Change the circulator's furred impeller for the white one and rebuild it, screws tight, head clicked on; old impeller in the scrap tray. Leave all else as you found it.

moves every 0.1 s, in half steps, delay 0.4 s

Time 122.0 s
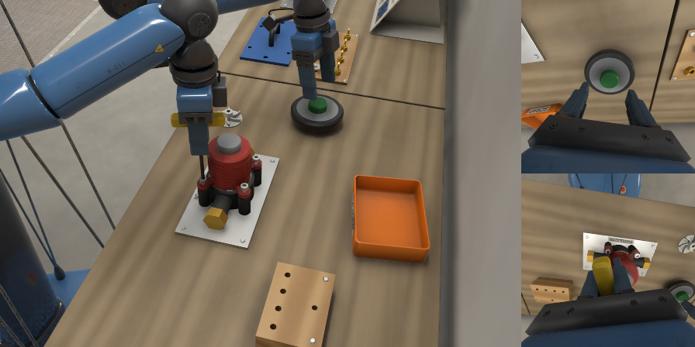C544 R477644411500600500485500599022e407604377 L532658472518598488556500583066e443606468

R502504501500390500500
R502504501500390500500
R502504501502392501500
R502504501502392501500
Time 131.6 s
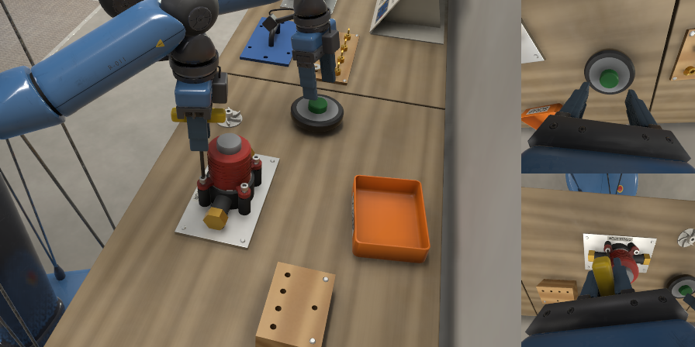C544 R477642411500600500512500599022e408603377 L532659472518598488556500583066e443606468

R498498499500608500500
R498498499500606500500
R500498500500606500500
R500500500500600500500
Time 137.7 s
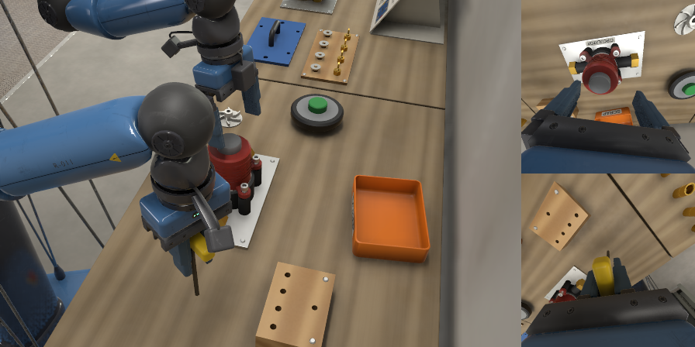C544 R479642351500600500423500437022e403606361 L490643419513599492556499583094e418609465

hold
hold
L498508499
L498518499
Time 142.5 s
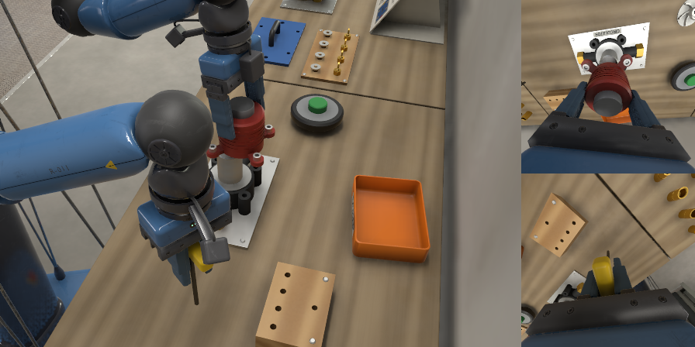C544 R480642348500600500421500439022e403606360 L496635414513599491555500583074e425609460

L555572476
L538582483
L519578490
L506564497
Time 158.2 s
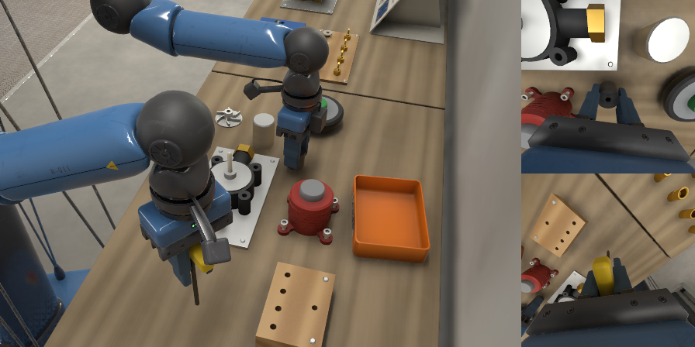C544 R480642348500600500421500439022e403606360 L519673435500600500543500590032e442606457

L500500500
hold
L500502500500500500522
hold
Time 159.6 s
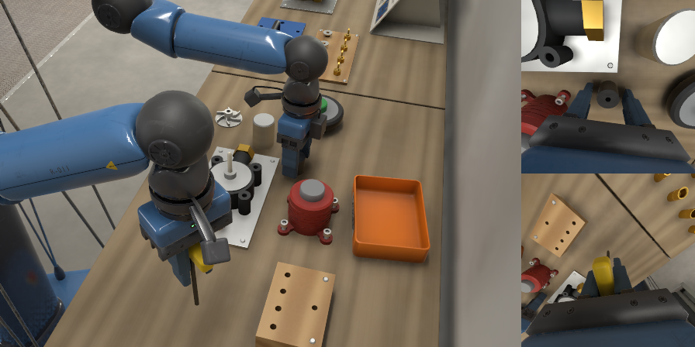C544 R480642348500600500421500439022e403606360 L519676435500600500542500591054e443605457

L460448477500506500486
L441450466500508500500
L428450461500510500500
L421452457502510501500
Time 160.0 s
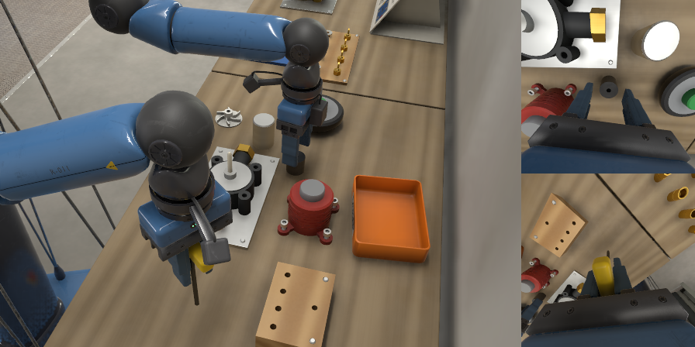C544 R480642348500600500421500439022e403606360 L518667434500600500543500590054e442606457

L421454457501510503500
L429464459499510502500
L439480465499510502500
L457504478
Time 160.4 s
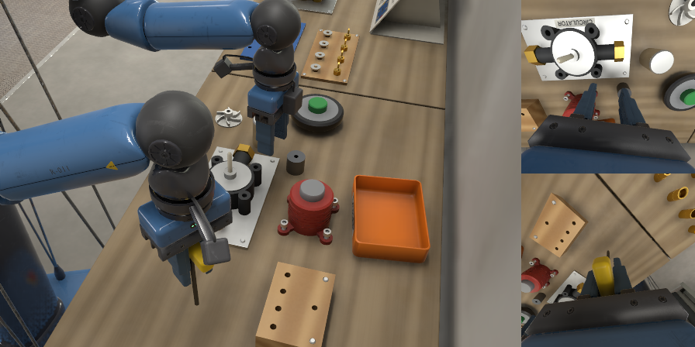C544 R480642348500600500421500439022e403606360 L505656427501600500549500587040e433608458

L476526486499504502500
L490540494
L498540499
L500530500
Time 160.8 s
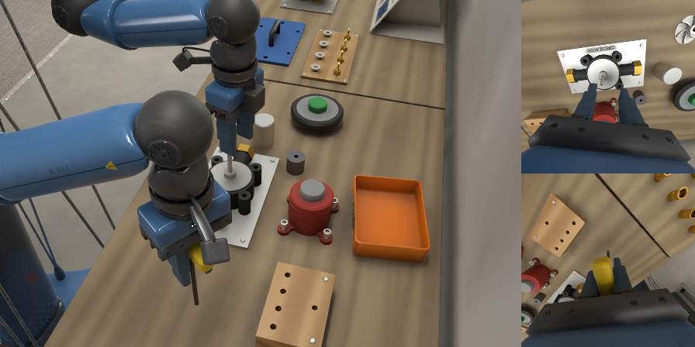C544 R480642348500600500421500439022e403606360 L491649419500600500554500584040e425609460

L500516500
hold
hold
hold
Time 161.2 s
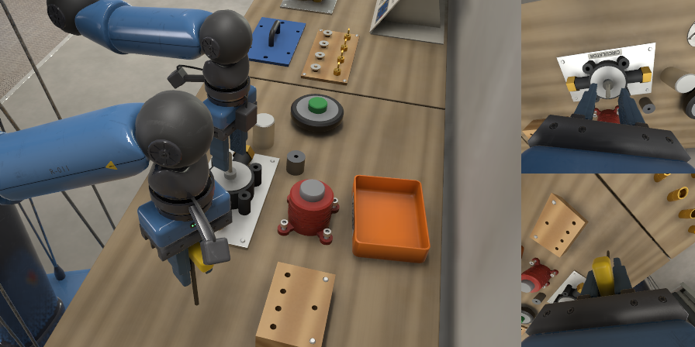C544 R480642348500600500421500439022e403606360 L488657417500600500556500583040e423609462

hold
L500510500
L500520500
L500526500
L500528500
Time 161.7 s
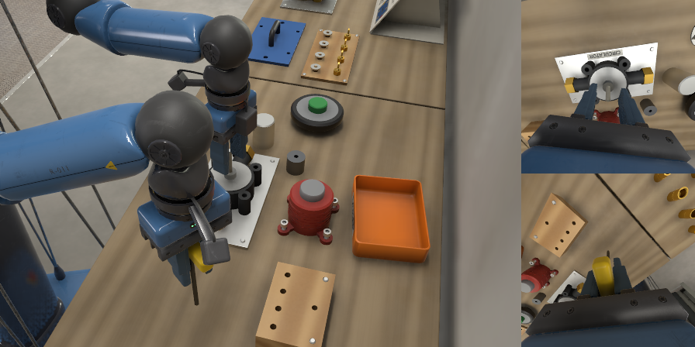C544 R480642348500600500421500439022e403606360 L488659417500600500556501583040e422609462

L499522502
L497512501
hold
L500500500
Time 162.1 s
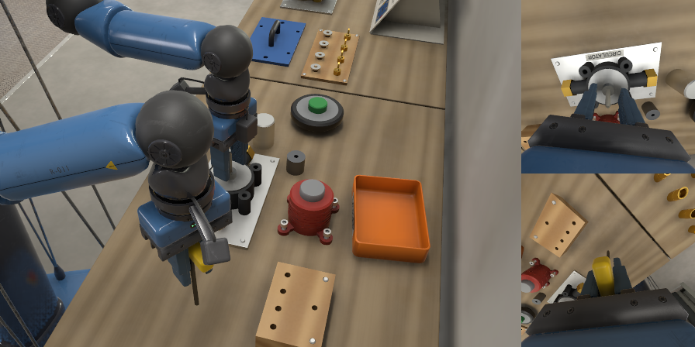C544 R480642348500600500421500439022e403606360 L488663417500600500556501583040e422609462

L500500500501500498460
hold
L500500500
hold
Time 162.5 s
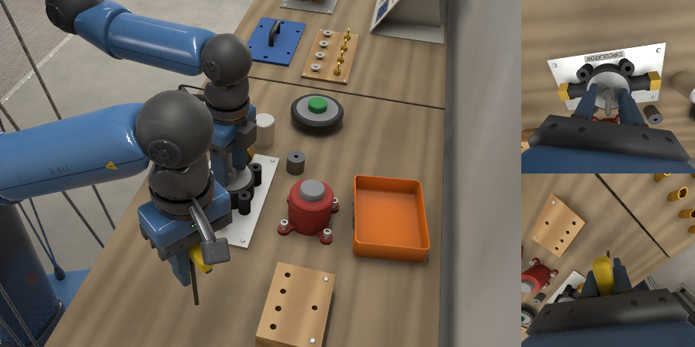C544 R480642348500600500421500439022e403606360 L488666417500600500556501583040e422609462

hold
hold
hold
hold
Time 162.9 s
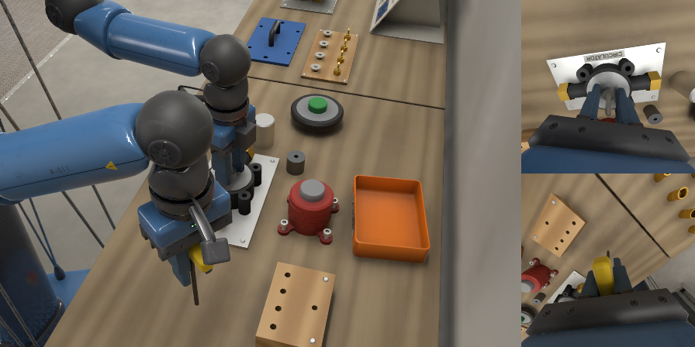C544 R480642348500600500421500439022e403606360 L488666417500600500556500583023e422609462

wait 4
L500498500
L500486500
L500472500
L500450500
L500432500
L502434501
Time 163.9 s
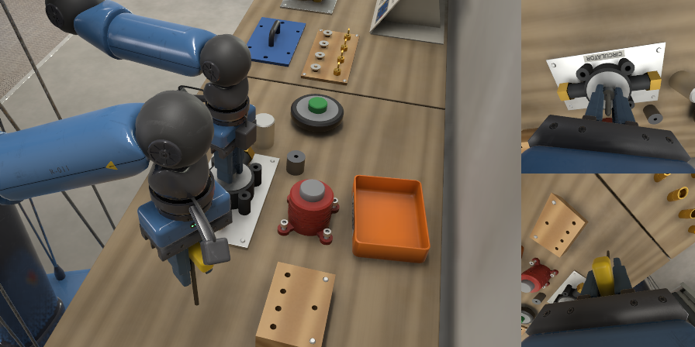C544 R480642348500600500421500439022e403606360 L488666417500600500556500583020e422609462

L507448504
L528472512
L550498517
L572518523
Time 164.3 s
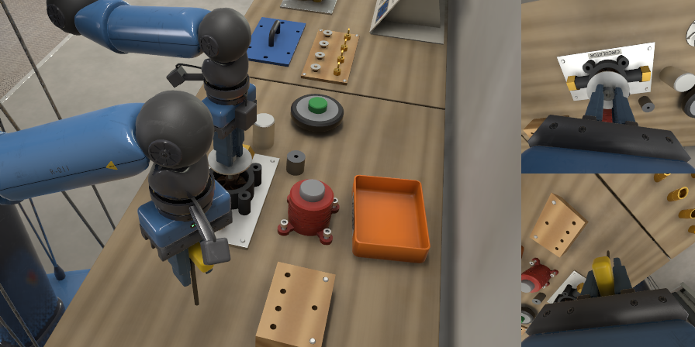C544 R480642348500600500421500439022e403606360 L488654417501600500556500583020e422609462

L587530529
L594536533
L596536534
L596536534
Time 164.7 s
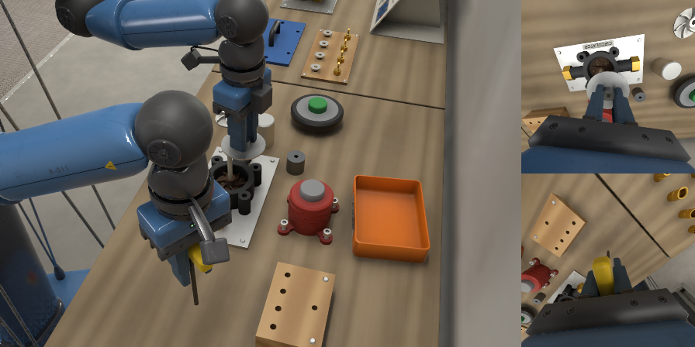C544 R479642348500600500421500439022e403606360 L496650420500600500556500583020e427608459

L594536533
L594536533
L594536533
L587544529
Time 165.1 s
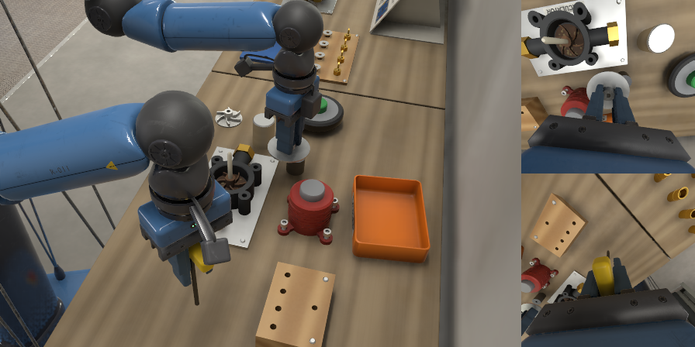C544 R480642348500600500421500439022e403606360 L517658427500600500556500583020e440606456

L572550523
L543546513
L518538506
L503528502
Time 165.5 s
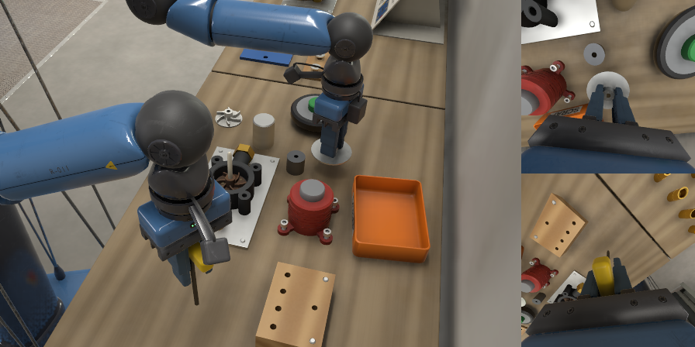C544 R480642348500600500421500439022e403606360 L537667435500600500556500583020e458599454

L500514500
hold
hold
hold
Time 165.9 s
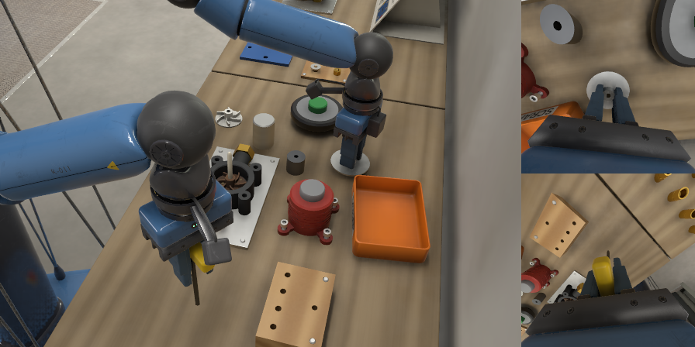C544 R480642348500600500421500439022e403606360 L546677438500600500556500583020e471591453

hold
hold
L498500499500500500520
hold
hold
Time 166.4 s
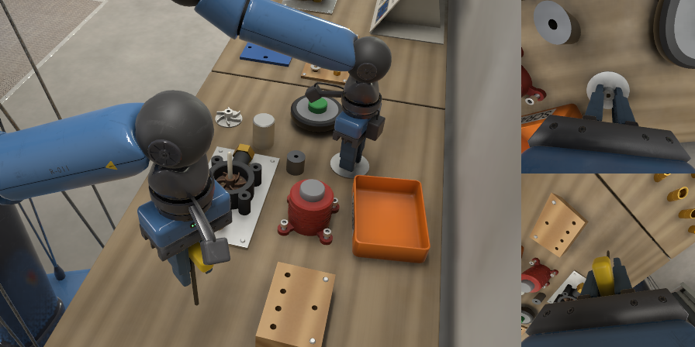C544 R480642348500600500421500439022e403606360 L546678438500600500556500583020e472591453

hold
hold
hold
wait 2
L500494500
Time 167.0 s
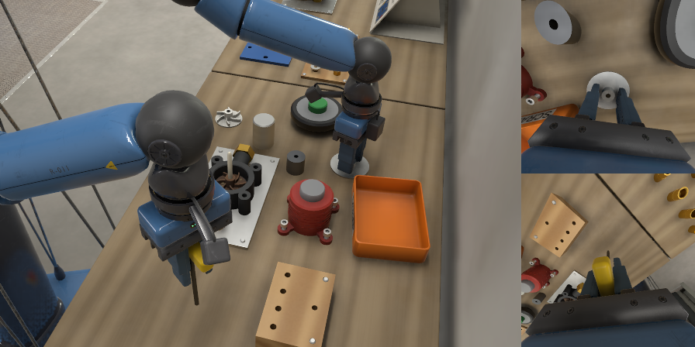C544 R480642348500600500421500439022e403606360 L546678438500600500556500583033e472591453

L500482500
L496470500
L486460496498500499500
L466456487498500496500
L439458478496500495500
L418462474495500493490
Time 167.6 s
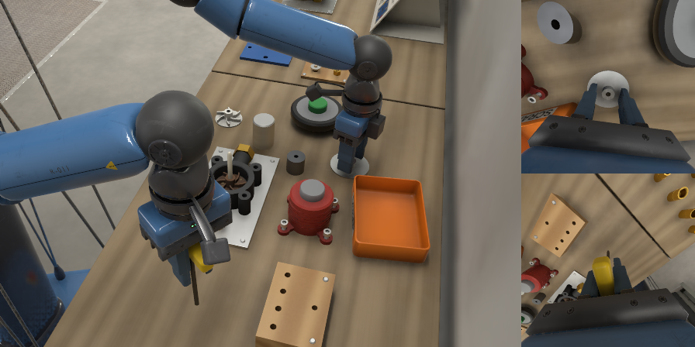C544 R480642348500600500421500439022e403606360 L546676438500600500556500583040e472591453

L409464470493500492500
L403464467493500492500
L404464466493500492500
L404466466493500492500
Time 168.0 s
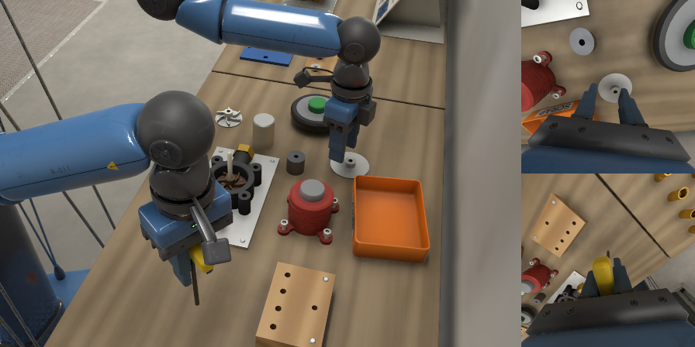C544 R480642348500600500421500439022e403606360 L538667435503600498556500583040e459599455

L404466466493500492500
L406466467493500492500
L408468468493500492500
L419476472493500492500
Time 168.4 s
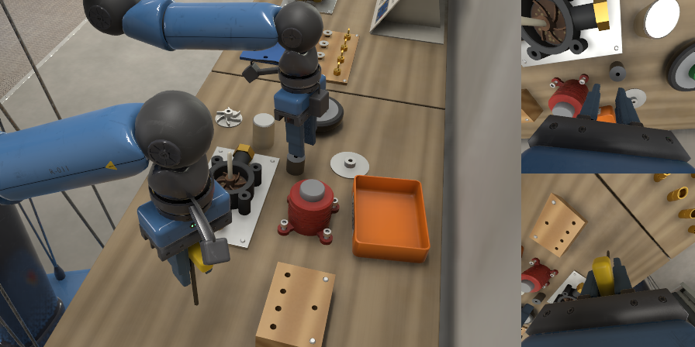C544 R479642348500600500421500439022e403606360 L521660429509599494556500583030e437607458

L439488478494500494500
L461506487
L483530493
L497546498
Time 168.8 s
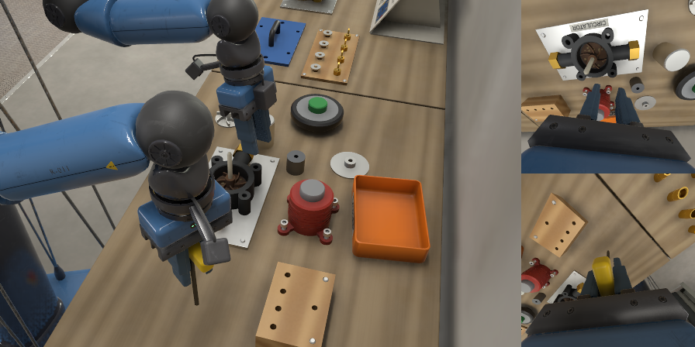C544 R480642348500600500421500439022e403606360 L498652420517598489555499583030e418609464

L500550500
L500542500
L498524499
L500510500
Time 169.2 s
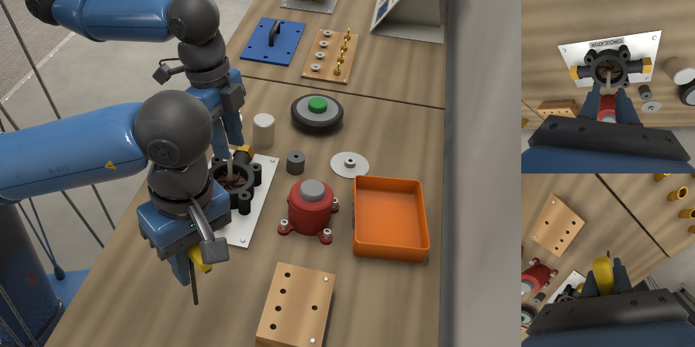C544 R479642348500600500421500439022e403606360 L488652417520597487555500583030e411609469

hold
L500500500
hold
hold
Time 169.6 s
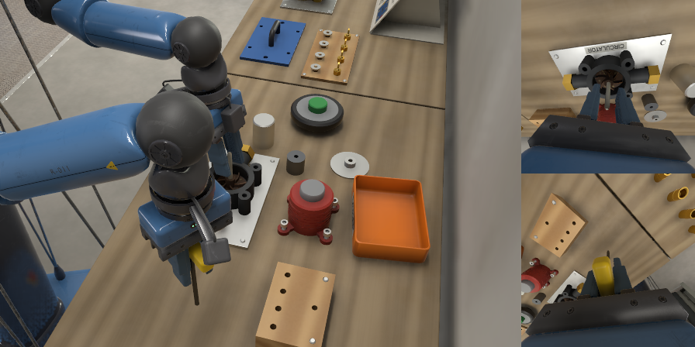C544 R480642348500600500421500439022e403606360 L488661417520597487555500583030e411608470

L499508502
L499518502
L500524500
L500526500
L500520500
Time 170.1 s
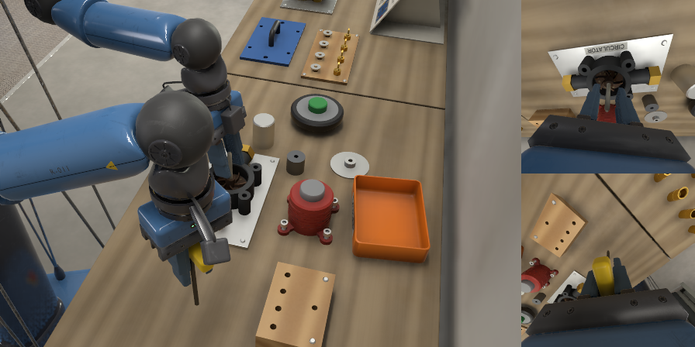C544 R480642348500600500421500439022e403606360 L488662417520597487555500583030e411608470

L500512500
hold
hold
L498500499498500499470
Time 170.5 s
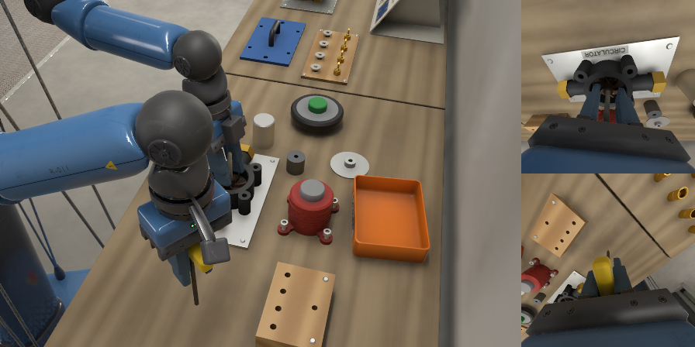C544 R480642348500600500421500439022e403606360 L488668417520597487555500583030e411608470

hold
hold
hold
hold
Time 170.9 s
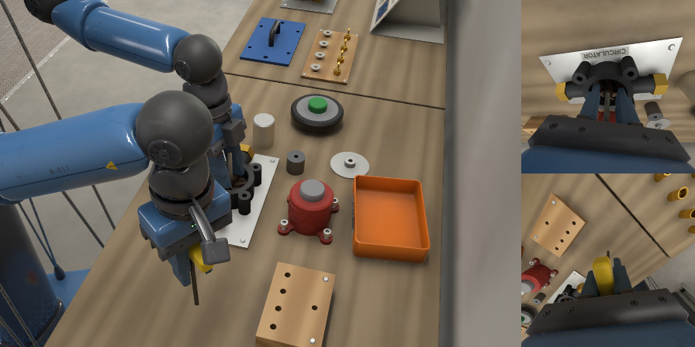C544 R480642348500600500421500439022e403606360 L488669417520597486555500583030e411608470

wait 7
L500498500
L500488500
L500474500
L499452502
L499432502
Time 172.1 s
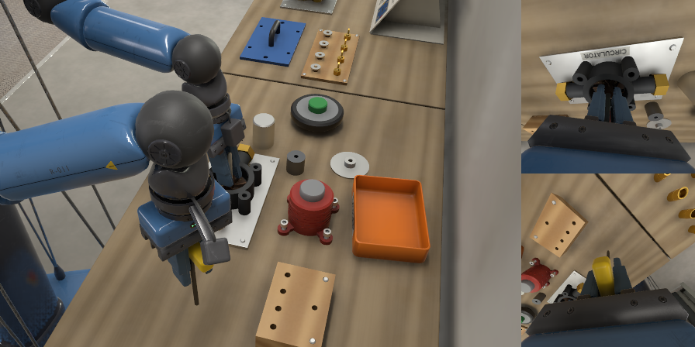C544 R480642348500600500421500439022e403606360 L488669417520597486555501583016e410608470

L500422500
L500424500
L508440498
L521462496
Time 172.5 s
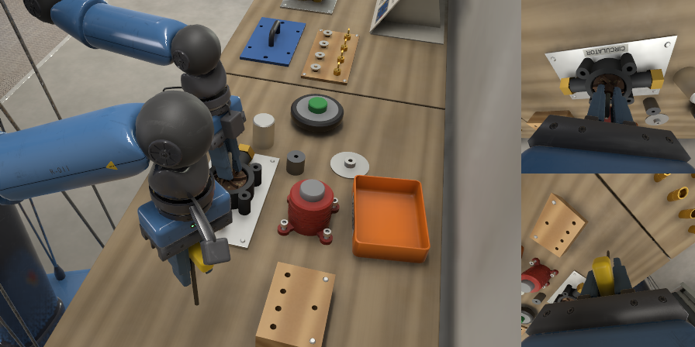C544 R480642348500600500421500439022e403606360 L488663417520597486555501583016e410608470

L544484491
L569500484
L589510482
L597514480501500498500
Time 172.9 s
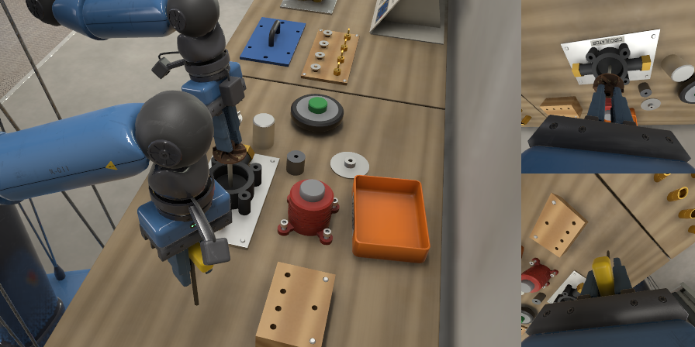C544 R480642348500600500421500439022e403606360 L489647417520597486555501583016e412609469

L599516481
L599518481
L597518480
L597516480
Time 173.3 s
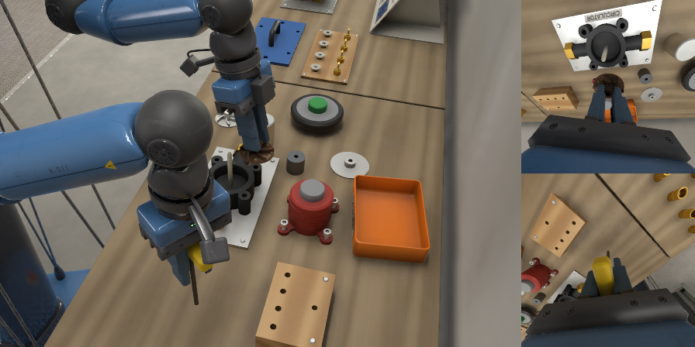C544 R479642348500600500421500439022e403606360 L503647414520597486556501583016e424609461

L598516478
L600518479
L594522481
L584526482
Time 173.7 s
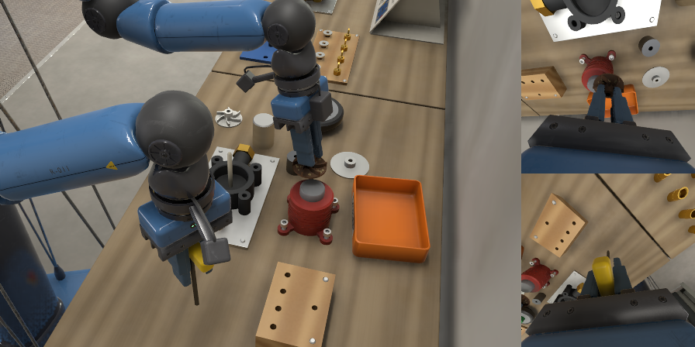C544 R480642348500600500421500439022e403606360 L525651410520597486556500583016e442605453

L560530488
L536532493
L516524496
L504512498
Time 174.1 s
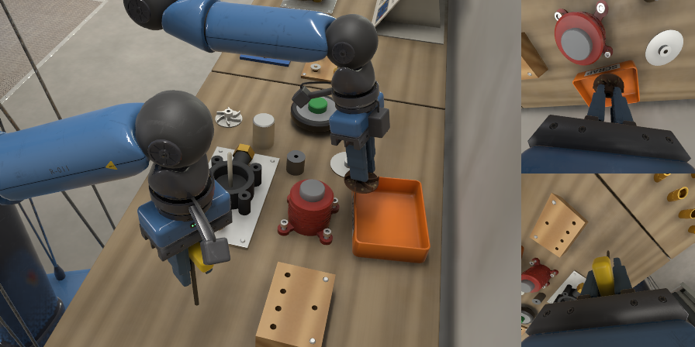C544 R480642348500600500421500439022e403606360 L546655405520597486556500583016e461596446

hold
L497500501
hold
L500500500
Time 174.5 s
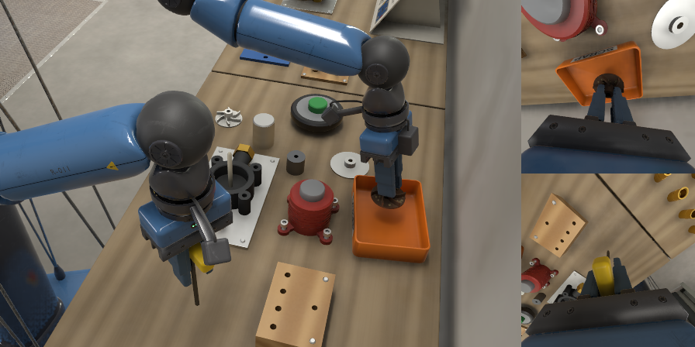C544 R480642348500600500421500439022e403606360 L556661404520597486556500583016e472588442

hold
L500500500
L500508500
L500520500
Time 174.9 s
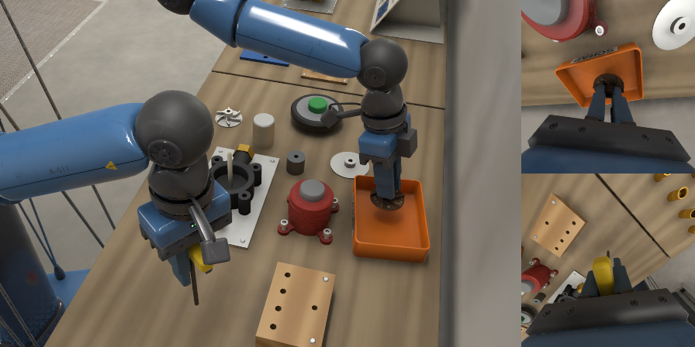C544 R480642348500600500421500439022e403606360 L556662404521597486556500583016e472588442

L500536500
L500546500
L500538500
L498526499
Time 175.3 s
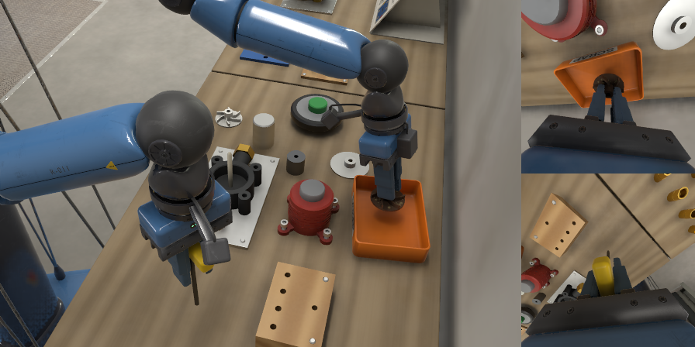C544 R480642348500600500421500439022e403606360 L556663403521597486556500583016e472588442

L498514499
L500508500500500500514
L499504502
hold
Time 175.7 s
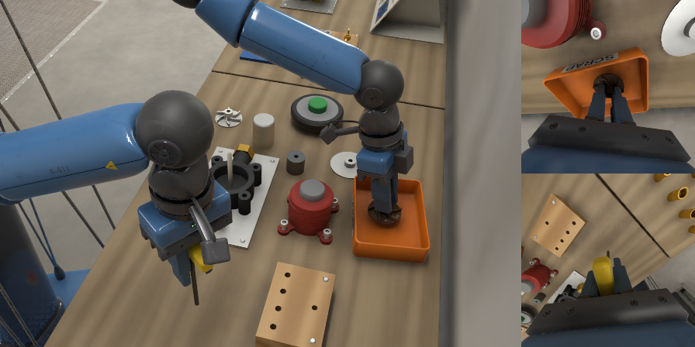C544 R480642348500600500421500439022e403606360 L556672403520597486556500583016e476585440

hold
hold
hold
hold
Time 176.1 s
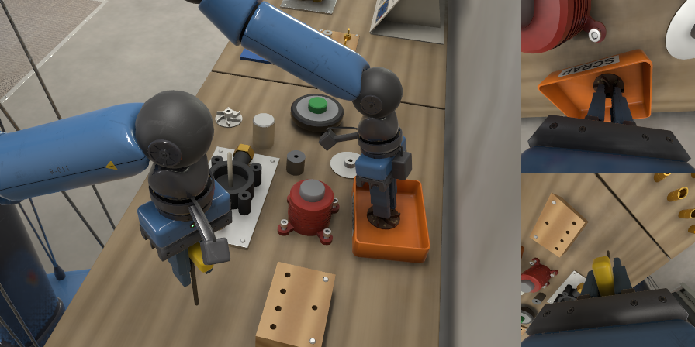C544 R480642348500600500421500439022e403606360 L556674403520597486556500583016e478583440

L500488500
L500474500
L497462501
L495456504
L480462519501500503500
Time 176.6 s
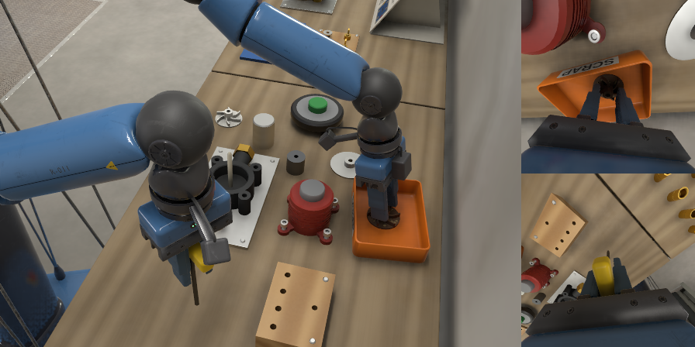C544 R480642348500600500421500439022e403606360 L556674403520597486556500583030e477583440

L463474536502500504503
L446488554504500505500
L432496569504500505500
L424498576503500506500
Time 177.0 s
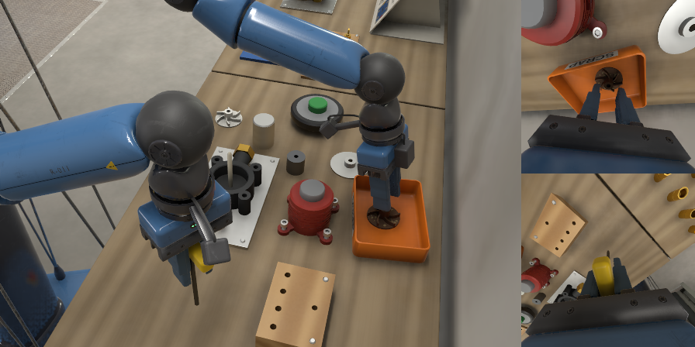C544 R480642348500600500421500439022e403606360 L556667404520597486556500583030e473587442

L422500575505500507500
L424500576505500507500
L424500576505500507500
L425500574505500507500
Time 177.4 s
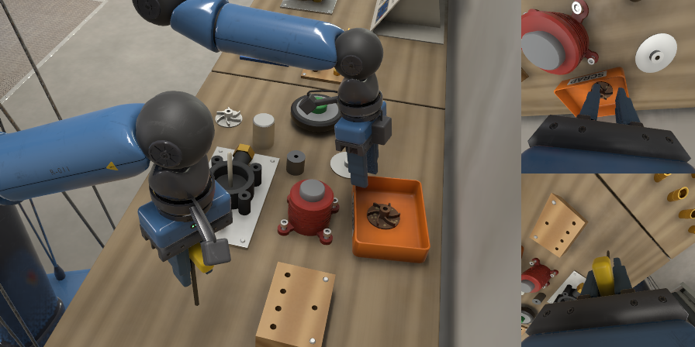C544 R480642348500600500421500439022e403606360 L545663415518598489556500583033e460598449

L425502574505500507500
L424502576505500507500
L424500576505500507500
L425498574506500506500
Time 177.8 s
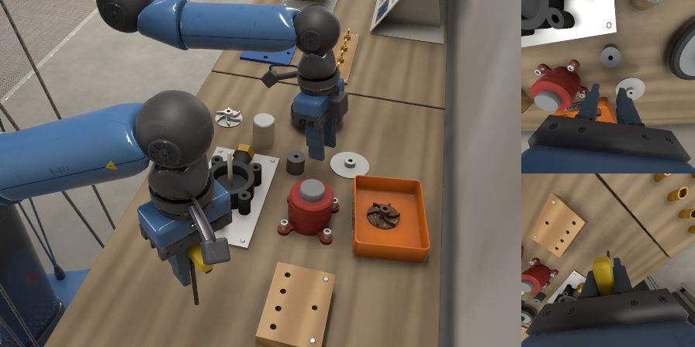C544 R480642348500600500421500439022e403606360 L528662431513599491556500583033e443605457

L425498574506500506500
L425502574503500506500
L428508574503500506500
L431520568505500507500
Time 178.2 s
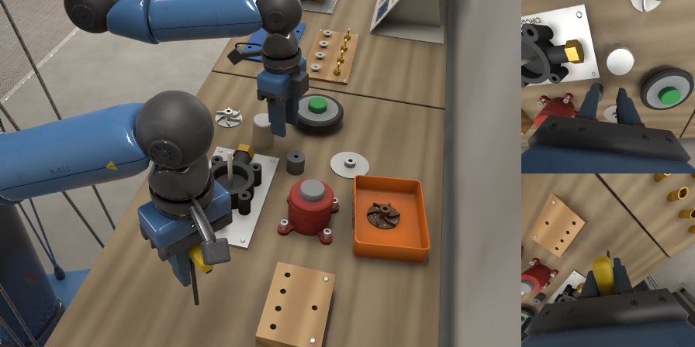C544 R480642348500600500421500439022e403606360 L511662447508600495556500583033e428609463

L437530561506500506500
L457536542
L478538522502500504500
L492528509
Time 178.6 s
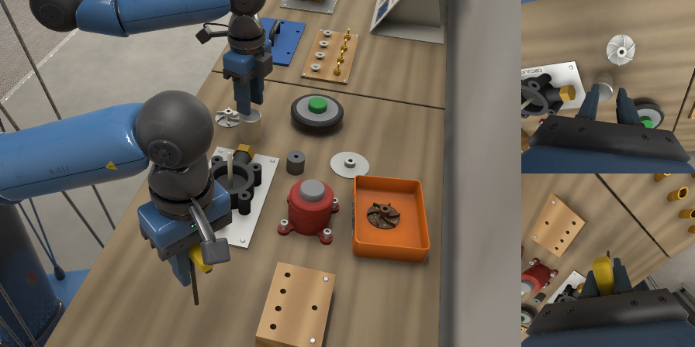C544 R480642348500600500421500439022e403606360 L495663464503600497556500583033e413609464

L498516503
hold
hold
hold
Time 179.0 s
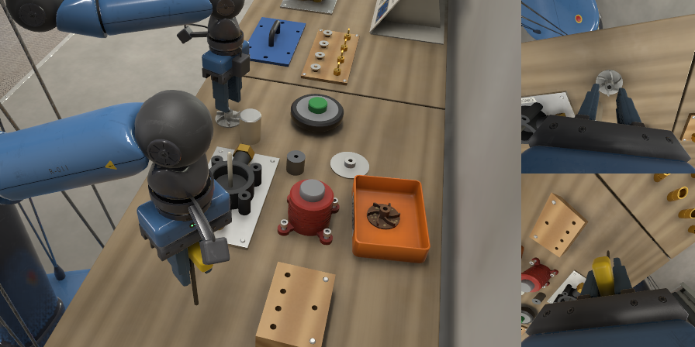C544 R479642348500600500421500439022e403606360 L485669473501600499556500583033e406608463

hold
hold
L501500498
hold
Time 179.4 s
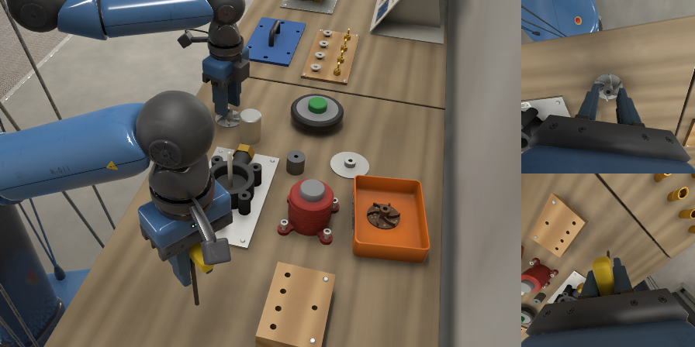C544 R480642348500600500421500439022e403606360 L485672474499600500556500583033e406608462

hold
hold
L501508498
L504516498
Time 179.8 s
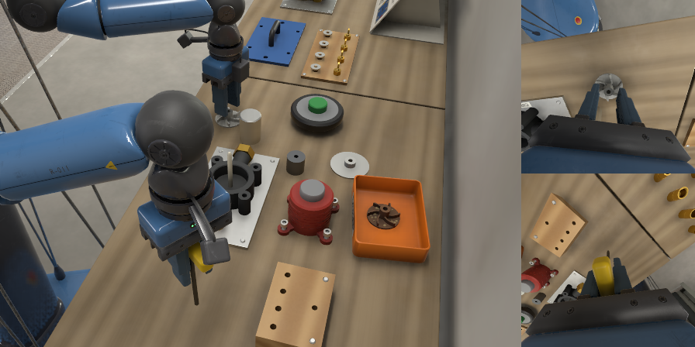C544 R480642348500600500421500439022e403606360 L484672473500600500556500583033e406608463

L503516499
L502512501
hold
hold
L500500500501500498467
